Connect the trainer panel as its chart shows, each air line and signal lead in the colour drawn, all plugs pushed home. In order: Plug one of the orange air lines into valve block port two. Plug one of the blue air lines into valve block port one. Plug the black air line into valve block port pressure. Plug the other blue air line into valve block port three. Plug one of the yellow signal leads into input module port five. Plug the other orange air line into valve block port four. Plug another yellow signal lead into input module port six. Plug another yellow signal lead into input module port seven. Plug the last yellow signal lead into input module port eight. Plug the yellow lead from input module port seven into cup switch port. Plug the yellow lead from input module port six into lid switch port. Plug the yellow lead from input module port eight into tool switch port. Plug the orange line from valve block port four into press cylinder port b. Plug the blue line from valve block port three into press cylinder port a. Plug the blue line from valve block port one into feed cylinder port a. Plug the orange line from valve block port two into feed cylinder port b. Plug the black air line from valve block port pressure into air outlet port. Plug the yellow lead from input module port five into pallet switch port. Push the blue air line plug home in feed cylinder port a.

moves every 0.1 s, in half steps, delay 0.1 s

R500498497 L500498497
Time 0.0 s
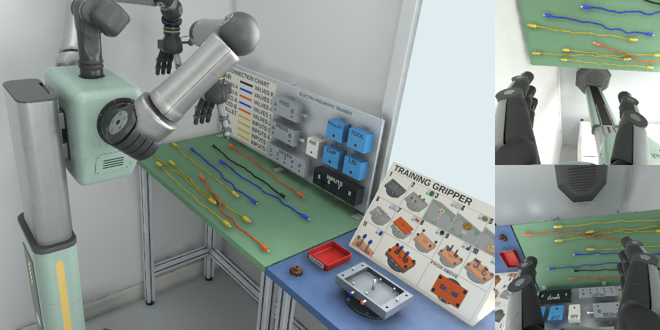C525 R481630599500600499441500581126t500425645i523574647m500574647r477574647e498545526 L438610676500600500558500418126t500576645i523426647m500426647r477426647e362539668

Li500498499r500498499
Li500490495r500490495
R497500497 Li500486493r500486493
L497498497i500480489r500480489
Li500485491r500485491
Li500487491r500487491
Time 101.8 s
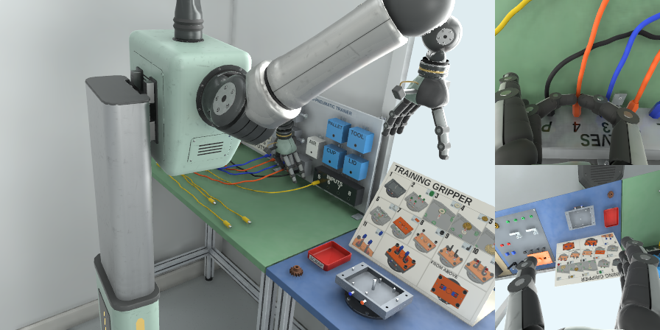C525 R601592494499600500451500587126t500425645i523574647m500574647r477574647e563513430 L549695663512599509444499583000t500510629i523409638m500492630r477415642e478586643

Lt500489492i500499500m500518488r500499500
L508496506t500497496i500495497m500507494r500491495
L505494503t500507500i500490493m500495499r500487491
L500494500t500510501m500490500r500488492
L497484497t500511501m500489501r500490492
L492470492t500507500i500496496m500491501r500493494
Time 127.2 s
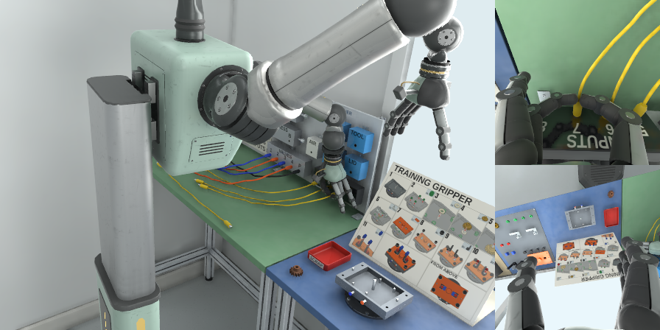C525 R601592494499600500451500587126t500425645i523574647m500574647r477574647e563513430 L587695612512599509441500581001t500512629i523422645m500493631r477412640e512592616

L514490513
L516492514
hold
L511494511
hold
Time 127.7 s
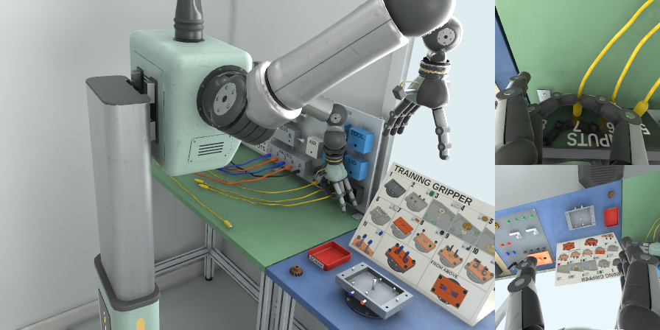C525 R601592493499600500451500587126t500425645i523574647m500574647r477574647e563513430 L588695612511599509441500581001t500512629i523422645m500493631r477412640e513592614

hold
L506494509
L504494507t500489492i500494496m500518486r500496497
L501494504t500499497i500486492m500502495r500492494
L496490499t500506500i500479486m500490499
L491474496t500508500i500484489m500488499r500487489e495480514
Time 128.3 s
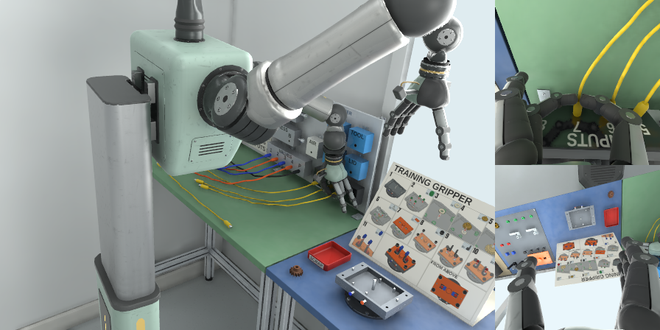C525 R601592494499600500451500587126t500425645i523574647m500574647r477574647e563513430 L588695612512599510441500580003t500513628i523413641m500492630r477409639e512592615

L486458493t500508501i500488491m500488501
L468454490498504501500t500504501i500494496m500495501r500490492
L448458485498508501500t500501500i500496497
L423468483500514500500m500501500r500496496
L406482480499520502500
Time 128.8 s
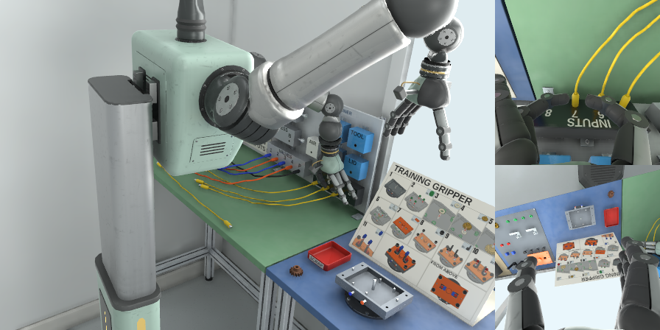C525 R601592493499600500451500587126t500425645i523574647m500574647r477574647e563514430 L577684609514599509446500584021t500520629i523398629m500481631r477398629e503585627

L397492478497528503500
L400498475497536503500
L404504474497546503500e444492538
L410506472495552503500
L412506474495552503500
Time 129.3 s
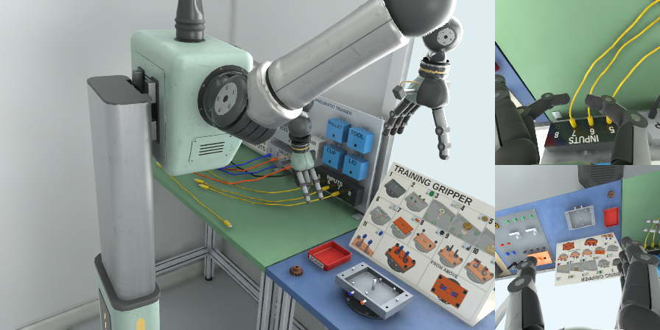C525 R601592494499600500451500587126t500425645i523574647m500574647r477574647e563514430 L551684602513599501481502598021t500520629i523397629m500482630r477397629e486584640

L413506476497552505500
L413510476497554505500
L412512474497554503500
L410514474499554504500e462498514
L412514474499554504500e472496510
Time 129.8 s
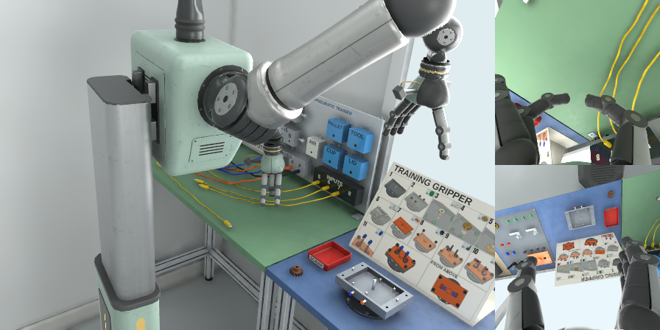C525 R601592494499600500451500587126t500425645i523574647m500574647r477574647e563513430 L529687595509599494526503596021t500520629i523397629m500482630r477397629e473584645

L415514475499554504500
L412516474497554505500
L416518473497550505500
L419524476499544504500
L426534478501534502500
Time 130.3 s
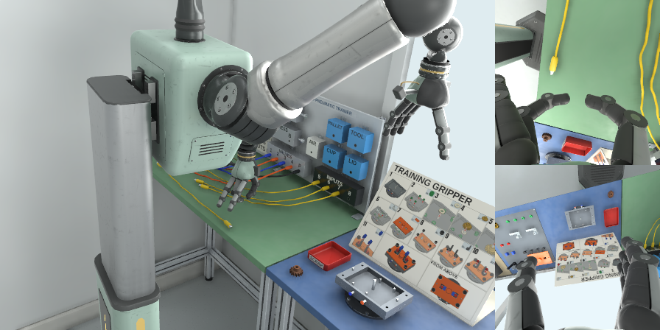C525 R601592494499600500451500587126t500425645i523574647m500574647r477574647e563514430 L504693588500600490572506569021t500520629i523397629m500482630r477397629e464586647

L437540482500522500500
L457534487498512501500
L473524491
L486512495e504500499
Le508494500
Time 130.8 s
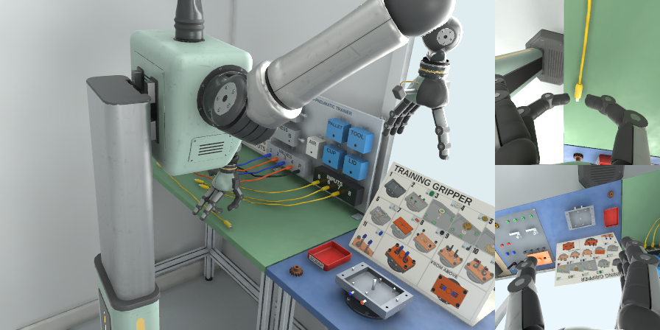C525 R601592494499600500451500587126t500425645i523574647m500574647r477574647e563513430 L493701585499599490579507560021t500520629i523397629m500482630r477397629e461591647

hold
hold
L500512500500502500500
L500526500500504500500
L500534500500504500500
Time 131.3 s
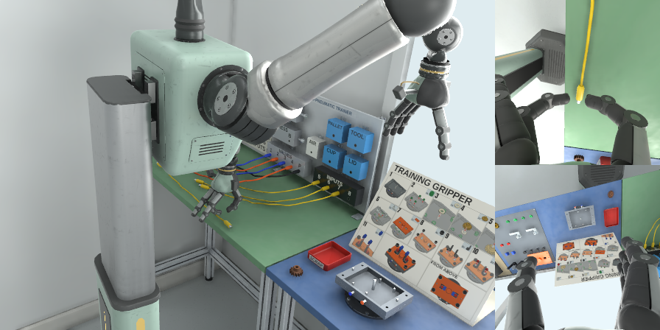C525 R601592494499600500451500587126t500425645i523574647m500574647r477574647e563514430 L494703585499599490580507560021t500520629i523397629m500482630r477397629e462592646

L502534501
L502528499
L499522498
L498516499
L498512501
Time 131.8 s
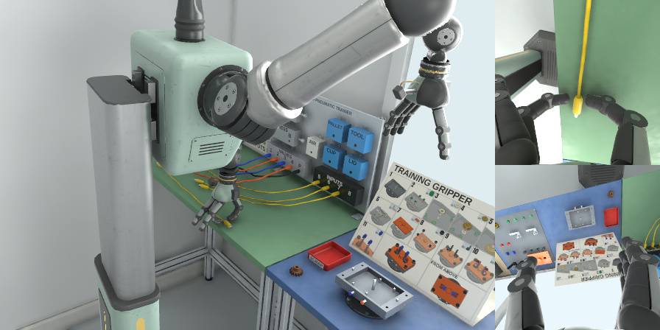C525 R601592494499600500451500587126t500425645i523574647m500574647r477574647e563513430 L494711585498599490581507559020t500520628i523397629m500482630r477397629e463596645

hold
L498506499t500501502
Li500501501m500502499r500501501
Lt500499501i500504504m500505498r500503503
Lt500497500i500506505m500509496r500505505
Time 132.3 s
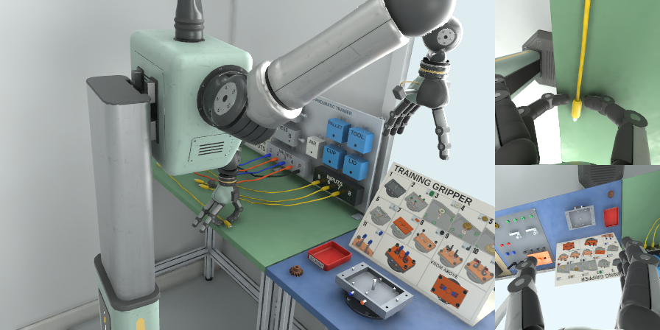C525 R601592494499600500451500587126t500425645i523574647m500574647r477574647e563514430 L495712585499600491581506559015t500518626i523399631m500485629r477399630e463596645

Lt500492498i500506505m500516492r500506505
L495504497501502502500t500487494i500506505m500521487r500506505
Lt500487495i500506505m500517490r500506505
Lt500488496i500507505m500515492r500507505
Lt500488496m500515493r500507505
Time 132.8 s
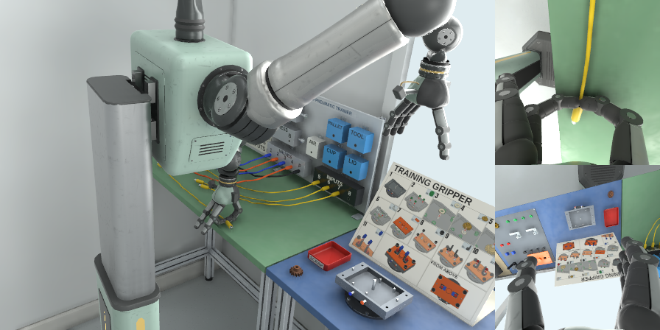C525 R601592494499600500451500587126t500425645i523574647m500574647r477574647e563514430 L495712585499600491581506558000t500511625i523408638m500496624r477407637e464596644

L495500497t500488495m500516491
Lt500487494i500503502m500517490r500505503
L496498499t500486493i500504502m500518489r500503502
L496484499
L498468499t500486492i500503502m500519488r500502501
